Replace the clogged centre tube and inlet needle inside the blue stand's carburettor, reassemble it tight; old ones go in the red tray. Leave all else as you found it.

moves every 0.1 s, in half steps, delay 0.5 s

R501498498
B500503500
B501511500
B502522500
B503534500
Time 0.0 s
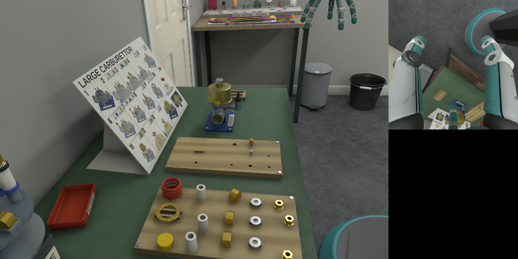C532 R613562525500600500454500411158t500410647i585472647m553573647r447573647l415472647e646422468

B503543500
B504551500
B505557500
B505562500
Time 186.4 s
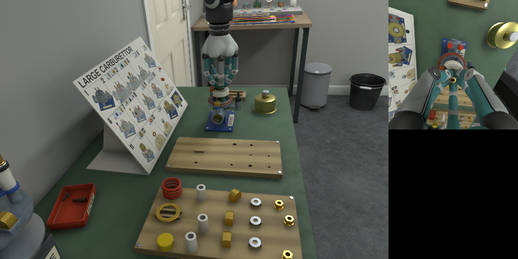C532 R514589464500600500556500417009t500487646i511496646m507510647r492510647l487496647e579480401

hold
R502504497
hold
hold
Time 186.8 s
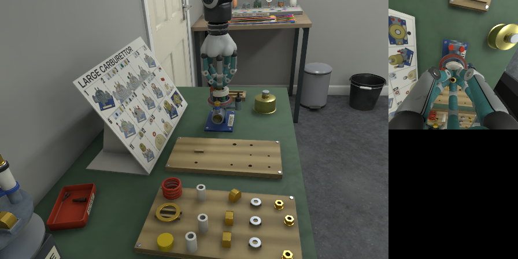C532 R513589465500600500556500417009t500487646i511496646m507510647r492510647l487496647e579481401

R502500497
R502498497
R500498496
Rt499513492i484506489r510482487l519507487
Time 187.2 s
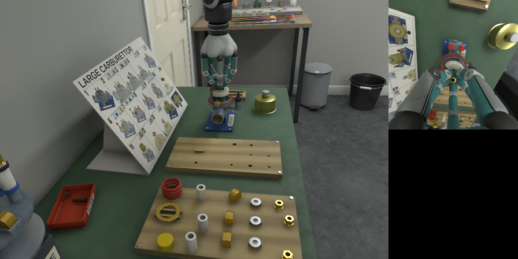C532 R513589464499600500556501417009t500487646i511496646m507509647r492510647l487496647e579480401

hold
R503500499
R503502499
hold
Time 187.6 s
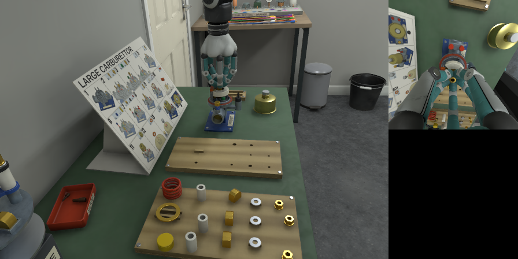C532 R513589464500600500556500417009t500487646i511496646m507509647r492510647l487496647e579480401

R502500501
R501498498
hold
hold
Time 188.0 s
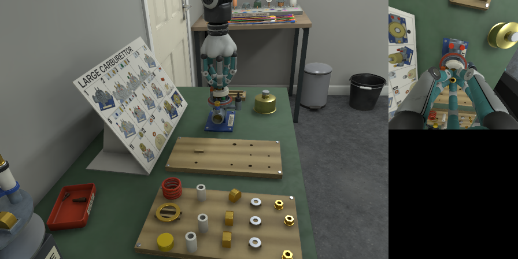C532 R513589463500600500556500417009t500487646i511497646m507510647r492510647l487496647e579480401

R501498498500510500500
R503498499500524500500
R502498501500544500500
R502498501500562500500
R503498499500580500500
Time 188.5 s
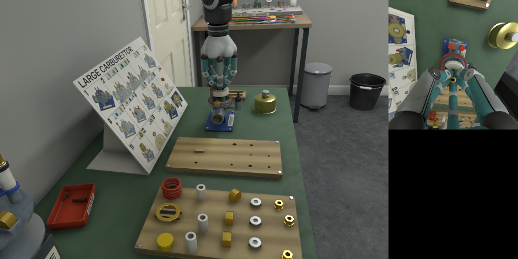C532 R513590464500600500556500417009t500487646i511496646m507509647r493510647l488496646e579480401

R503498499500594500500
R502498501500602500500
R502498501500604500500
R502498501500602500500
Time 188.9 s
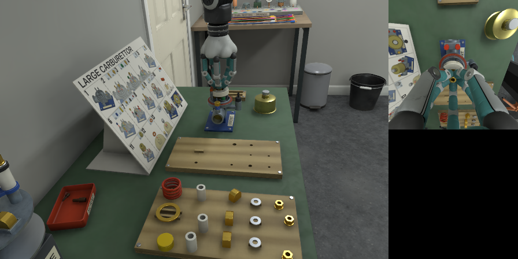C532 R513590464500600500534500406009t500487646i511496646m507510647r493510647l488496646e579480401

R502498501500602500500
R502498501500604500500
R502498501500604500500
R504498500500602500500
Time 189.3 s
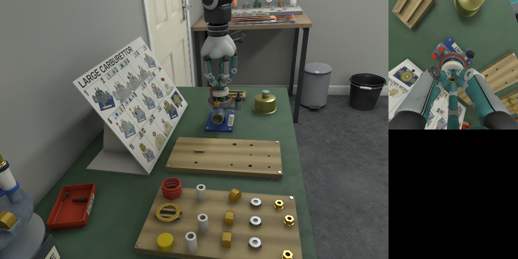C532 R513590464500600500464500407009t500487646i511497646m507510647r493510647l488496646e579480401

R504498500500602500500
R504498500500604500500
R504498500501604498500
R504498500501604498500
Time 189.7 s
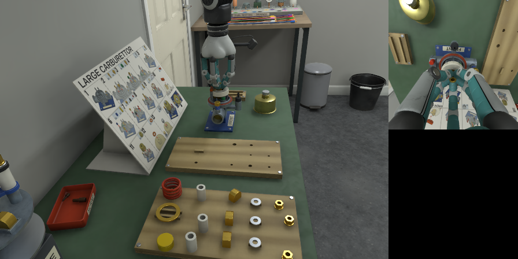C532 R512590464500600500408500460009t500487646i511497646m507510647r493510647l488496646e579481401

R504498500500604500500
R504498500500602500500
R504498500500602500500
R504498500500604500500
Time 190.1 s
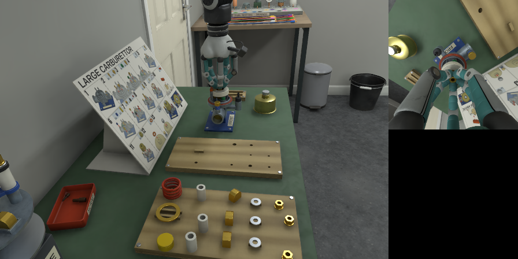C532 R512590464500600500407500536009t500487646i511497646m507510647r493510647l488496646e579480401

R505498499500604500500
R505498499500604500500
R505498499500604500500
R505498499500602500500
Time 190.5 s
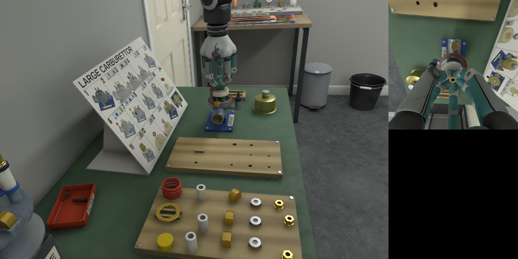C532 R512590464500600500460500592009t500487646i511497646m507510647r493510647l488496646e578481401

R504498498500602500500
R504498498500604500500
R504498498499604502500
R504498498499602502500
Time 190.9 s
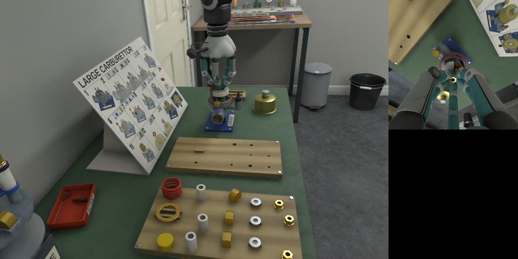C532 R512590464500600500537500593009t500487646i511497646m507510647r493510647l488496646e578481401

R503498499500602500500t499513493i484506490m488485488
R503498499500604500500
R503498499500596500500
R503498499500560500500
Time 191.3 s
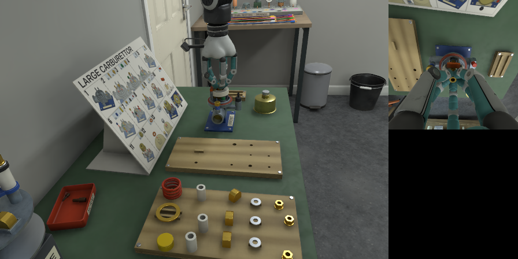C532 R513590464500600500592500539009t500487646i511496646m507510647r493510647l488496646e578481401

hold
hold
R501498498500500500500
hold
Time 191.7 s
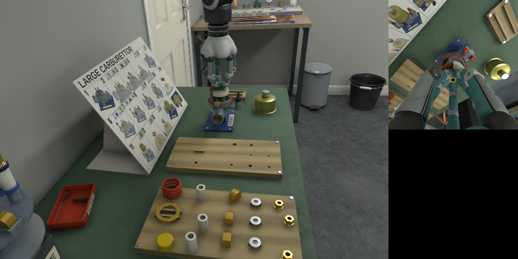C532 R513590464500600500593500464009t500487646i511496646m507509647r493510647l488496646e579480401

hold
R503496499500498500500t499510495i488504493m491488492r507486491l514506492
R503496499500496500500t500503498i496501498m497496497r503495497l505502497
R503496499500494500500t500500499i501500500m500501500r500501500l500500499
R503496499500492500500t500499500l500500499
R501496498500486500500m500501500r500500499l500500499
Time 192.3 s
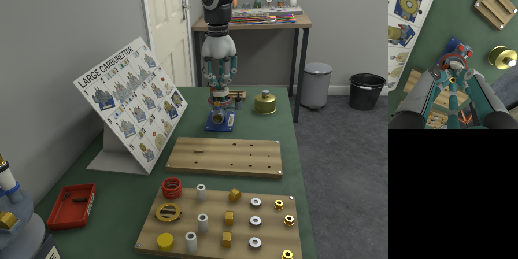C532 R513590464500600500585500448009t500487646i511496647m507510647r493510647l488496646e579480401

R501496498500476500500t500499500i501500500m501500500r499500500l499500500
R503498499500458500500t500497499i502499499m502502499r498502499l498500499
R503498499499440502500t500496500i505498499m504504499r497504500l496499500
R503498499499420502500t500497500m503504499
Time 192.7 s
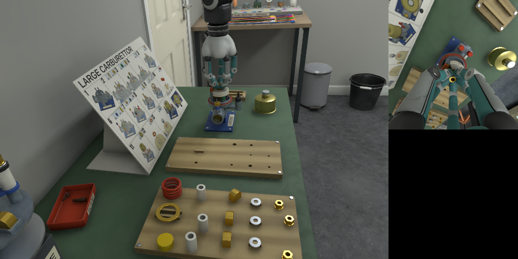C532 R513590464500600500587500451012t500485647i513496647m508511647r492511647l486495647e579480401

R502498501500404500500t500499500i503499500
R500498500500398500500m500501500
R501498498500398500500
R503498499500398500500
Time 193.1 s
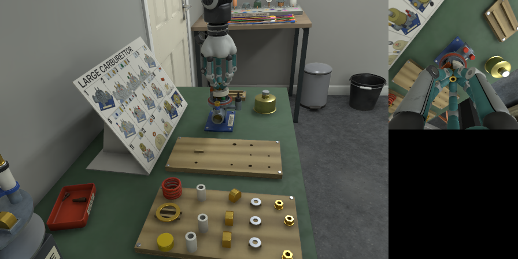C532 R513590464500600500597500474016t500483646i514496647m509512647r491512647l485495646e579480401

R503498499500396500500
R503498499500396500500
R503498499500398500500
R503498499499398502500
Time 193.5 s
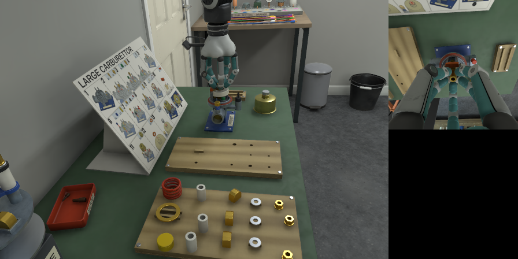C532 R513590464500600500590500544022t500481646i518494646m511515646r489515647l482494647e579481401

R500498500499396502500
R502498501500396500500
R503500499500398500500
R501498498500398500500
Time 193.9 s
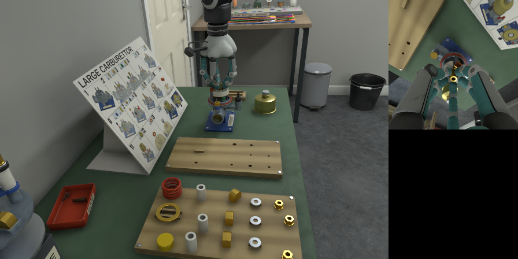C532 R513590464501600500532500595022t500481646i518494646m511515646r489515647l482494647e579480401

R501498498500396500500
R503498499500396500500
R503498499500398500500
R503498499500398500500
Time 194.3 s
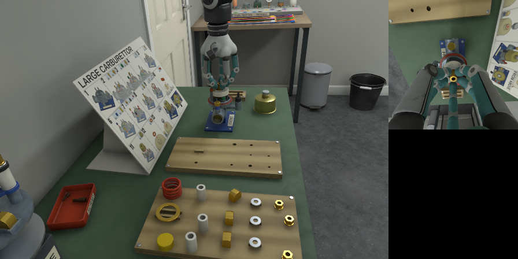C532 R513590464500600500455500589022t500481646i518494646m511515646r489515647l482494647e579480401

R501498498500396500500
R503498499500396500500
R503498499500398500500
R502498501500398500500
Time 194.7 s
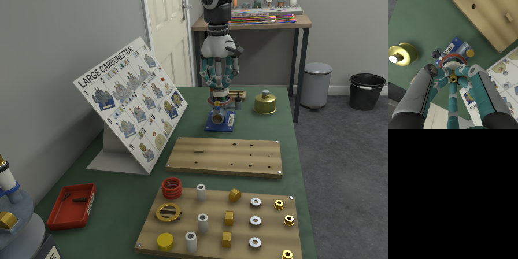C532 R513590464500600500405500532022t500481646i518494646m511515646r489515647l482494647e579480401

R500498500500396500500
R501498498500396500500
R503498499499404502500
R503498499499442502500
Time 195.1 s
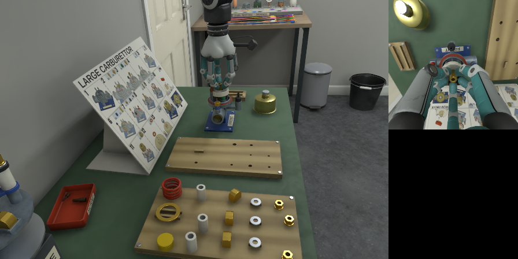C532 R513590464500600500411500455022t500481646i518494646m511515646r489515647l482494647e579480401

R503498499502480501500
hold
R503498499500500500500
hold
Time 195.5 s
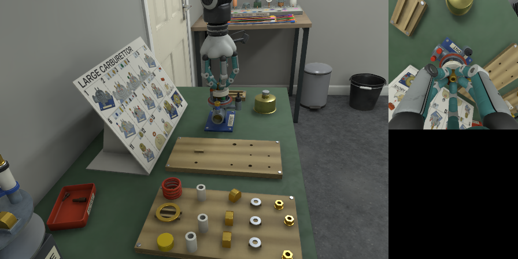C532 R513590464500600500468500405022t500481646i518494646m511515646r489515647l482494647e578481401

Rt500501500i499500500m499499500r502498499l501501500
R501500498500504500500t500505500i496501500m497496500r504495499l505502500
hold
R503500499500504500500t500505500i496501500m497496500r503496500l505502500
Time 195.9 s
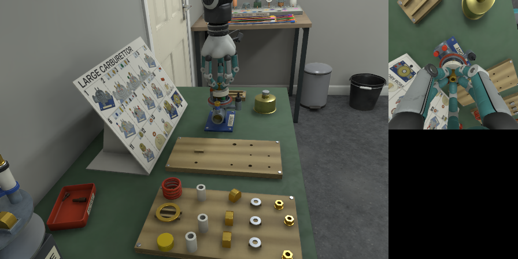C532 R513590464500600500485500401022t500481646i518494646m511515646r489515647l482494647e579480401

R502498501500508500500t500505500i496501500m497496500r501500500l505502500
R503498499500516500500t500499500i496501500m497496500l501500500
R503500499500524500500t500501499i499500500m499499499r501498499l502500499
R503500499500542500500t500506497i493502496m495493495r505492496l509502495
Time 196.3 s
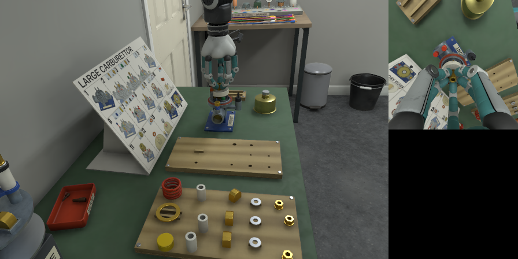C532 R513590464500600500484500401016t500484647i516495646m510513647r491513647l484495647e579480401

R502500501500560500500t500512494i488505492m492488491r509487491l516505490
R503498499500580500500t500514492i483506488m489485488r511484488l520506487
R503498499500596500500m488485488
R503498499500602500500i484505490
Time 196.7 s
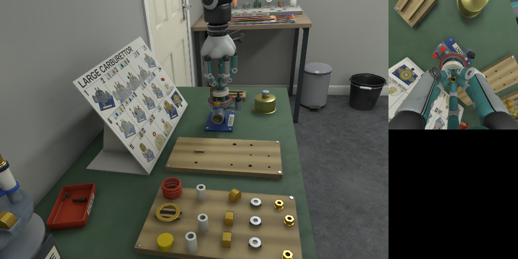C532 R513590464500600500475500403012t500486647i513496647m508511648r492512647l486496648e579480401

R503498499500602500500
R503498499500602500500l519504489
R503498499500604500500
R503498499500604500500
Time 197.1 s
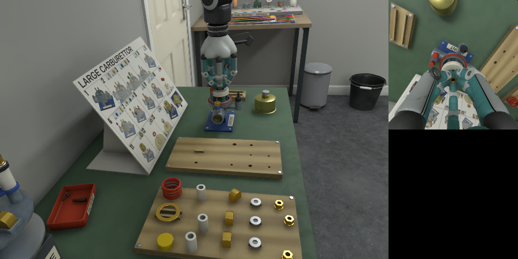C532 R513590464500600500430500428009t500488646i512496646m508510646r493510646l487497646e578481401

R503498499500602500500
R503498499500602500500
R503498499500604500500
R503498499500604500500
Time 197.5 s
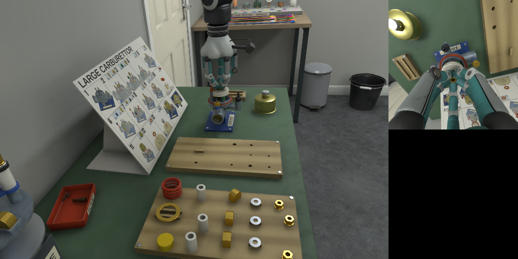C532 R513590464500600500400500498009t500488646i512496646m507510646r493510646l487497647e578481401

R504498500500602500500
R504498500500602500500
R503498499500604500500
R503498499500604500500i484505489m487486488r510485489
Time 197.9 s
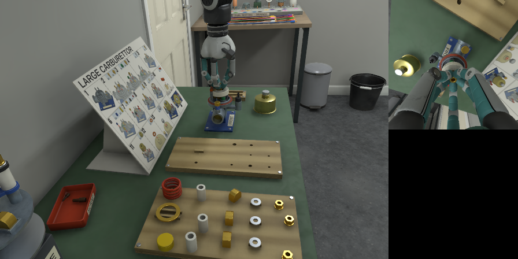C532 R513590464500600500428500569009t500488646i512496646m508510646r493510646l488497647e578481401

R503498499500604500500
R504498500502604501500
R504498500502602501500
R503498499500602500500
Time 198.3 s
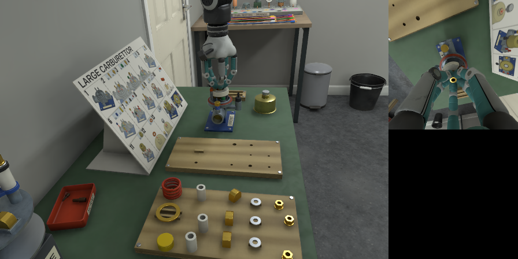C532 R513590464500600500498500600009t500488646i512496646m508510646r493510646l488497647e578481401

R503498499500604500500
R503498499500604500500
R503498499500602500500
R503498499500602500500
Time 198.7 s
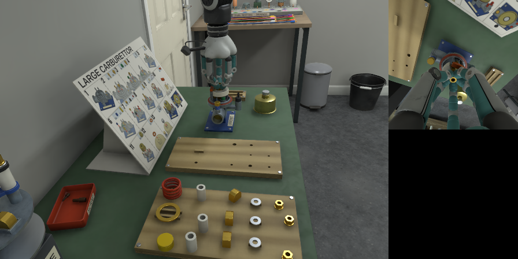C532 R513590464500600500570500572009t500488646i512496646m508510646r493510646l488496647e578481401

R503498499500596500500
R503498499500560500500
R503498499500522500500
hold
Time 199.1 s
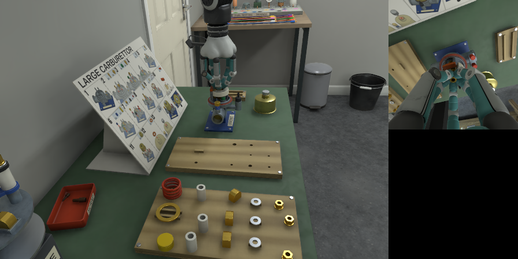C532 R513590464500600500600500501009t500488646i512496646m507510646r493510646l488496647e578481401

hold
R503496499500496500500t500510495i488503493m490490492r508489493l515504491
R503494499500494500500t500503499i496501498m496496498r503496498l505501498
R503494499500494500500t500499500i501500500m501500500r500500499l499500500
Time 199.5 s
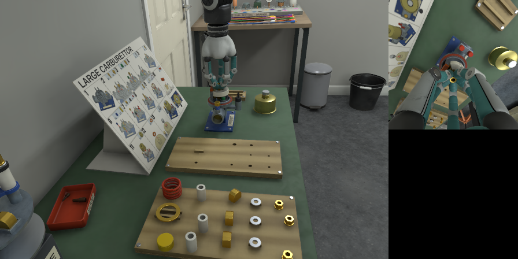C532 R513590464500600500585500448009t500488646i512496646m507510646r493510646l488496647e578481401

R503496499500494500500r500500499
R503496499502486501500t500500499i500500499m500501499r500501499l500500499
R503496499502474501500t500500499i500500499m500501499l500500499
R503496499500458500500t500498499i503499499m502503499r499502499l498499499
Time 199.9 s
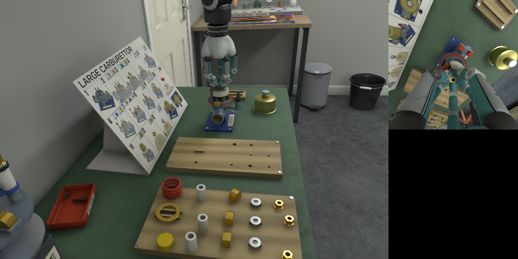C532 R513590464500600499586500449009t500487647i512496646m507510646r492510646l487496647e578481401

R501498498500440500500t500496499i504499500m502503500r498504500l496499499
R501498498500420500500r498503500l497499500
R503498499500406500500t500498500i501500500
R502498501500398500500i500500501m501501501
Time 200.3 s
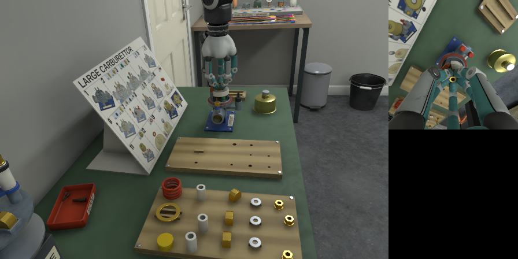C532 R513590464500600500590500457013t500485647i514496646m508511646r491512646l485495647e579480401

R502500501500396500500i500500501r500500501
R503500499500398500500
R503498499500398500500m500501500
R501496498500396500500i501499500
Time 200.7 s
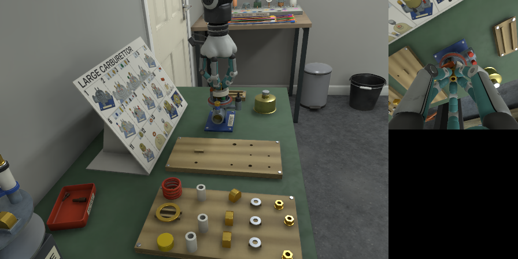C532 R513590464500600500600500507020t500482646i517495646m510514646r490515646l483495646e579480401

R501498498500396500500
R503498499500398500500
R503498499500398500500
R503498499500396500500
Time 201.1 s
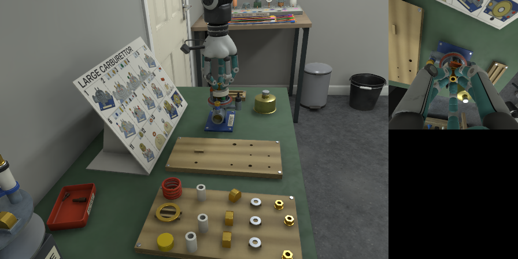C532 R513590464500600500566500575021t500481646i517495647m511515647r489515647l482494647e579481401

R503498499500396500500
R502498501500398500500
R500498500500398500500
R501498498500396500500
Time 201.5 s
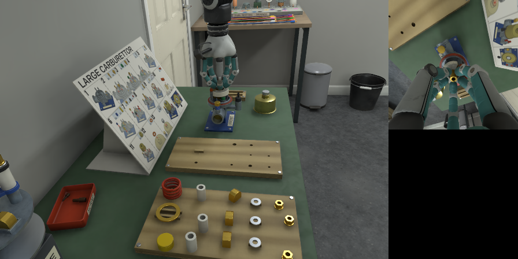C532 R513590464500600500493500600021t500481646i518494647m511515647r489515647l482494647e579480401

R503498499500396500500
R503498499500398500500
R503498499500398500500
R501498498500396500500
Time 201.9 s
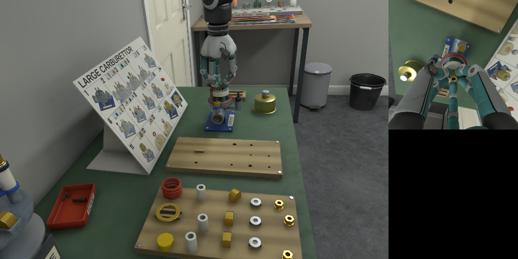C532 R513590464500600500425500566021t500481646i518494647m511515647r489515647l482494647e579480401

R503498499500396500500
R503498499500398500500
R503498499500398500500
R500498500500396500500
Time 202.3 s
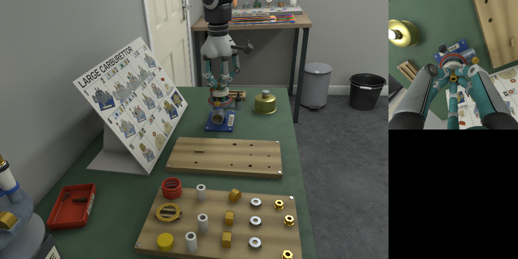C532 R513590464500600500400500493021t500481646i518494647m511515647r489515647l482494647e579480401

R500500500500404500500
R503500499500440500500
R503498499
hold
